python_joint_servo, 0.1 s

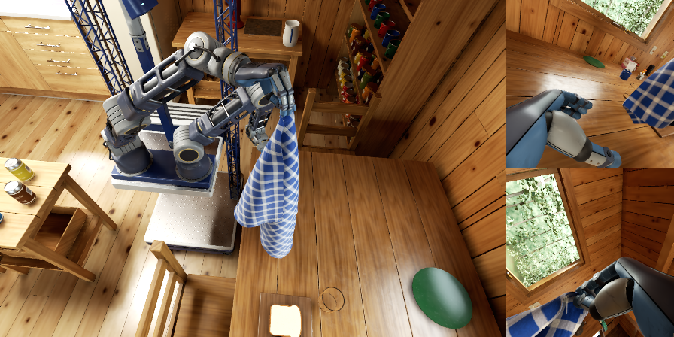R joints -43 39 87 40 -106 49 30, 472 477 784, 57 59 -57, 19 58 80, 0, tips 13 29 104, 18 39 104, 3 37 105, -11 38 102. L joints 106 47 -24 136 90 86 -93, 194 475 175, 94 -10 -33, -5 -98 17, 72, tips 12 3 104, 17 -81 105, 4 -82 105, -10 -82 102. Torso joints 527. Camera 866 434 1116, -59 -3 -81, -9 100 2
right.servo_j([-0.744, 0.680, 1.514, 0.696, -1.850, 0.857, 0.527])
right.gripper.move(0.000)
right.move_thumb(0.013, 0.029, 0.104)
right.move_index(0.018, 0.039, 0.104)
right.move_middle(0.003, 0.037, 0.105)
right.move_ring(-0.011, 0.038, 0.102)
left.servo_j([1.842, 0.815, -0.423, 2.365, 1.579, 1.495, -1.628])
left.gripper.move(0.072)
left.move_thumb(0.012, 0.003, 0.104)
left.move_index(0.017, -0.081, 0.105)
left.move_middle(0.004, -0.082, 0.105)
left.move_ring(-0.010, -0.082, 0.102)
torso.move(0.527)

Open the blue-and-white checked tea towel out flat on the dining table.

right.servo_j([-0.809, 0.671, 1.434, 0.641, -1.897, 0.910, 0.443])
right.move_thumb(0.019, 0.068, 0.079)
right.move_index(0.013, 0.014, 0.089)
right.move_middle(0.006, 0.025, 0.097)
right.move_ring(-0.011, 0.039, 0.102)
left.servo_j([1.793, 0.826, -0.400, 2.402, 1.591, 1.463, -1.493])
left.move_thumb(0.013, 0.003, 0.104)
